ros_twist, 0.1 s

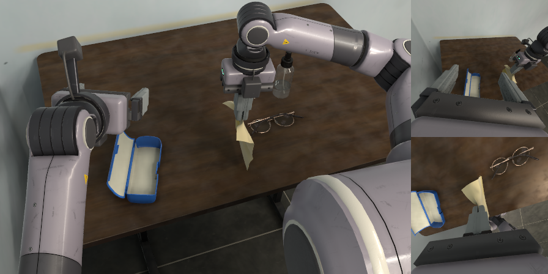R 391 -427 137, 3 2 -100, -83 -55 -4, 2. L 534 -201 305, 29 -82 -50, -94 -34 1, 92. Camera 185 225 790, 27 -62 -73, -90 -43 3

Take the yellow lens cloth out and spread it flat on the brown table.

right_twist: {linear: {x: 0.046, y: 0.028, z: -0.097}, angular: {x: 0.21, y: -0.36, z: 0.10}}
right_gripper: {position: 0.003}
left_twist: {linear: {x: -0.001, y: -0.001, z: 0.000}, angular: {x: 0.00, y: 0.00, z: 0.00}}
left_gripper: {position: 0.092}
